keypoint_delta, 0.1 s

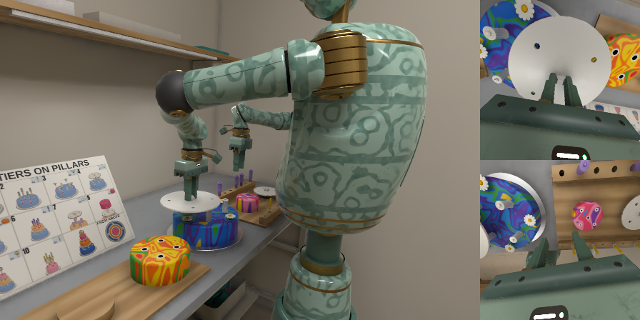R 10 278 1136, -1 100 0, 35 1 94, 46. L -139 323 897, -1 100 -1, -50 -1 -86, 18. Base. Camera 1292, 1 21 98, 100 -6 0

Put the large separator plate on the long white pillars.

R500500500500500500500500500 L523505545508501517490500487 B500500500
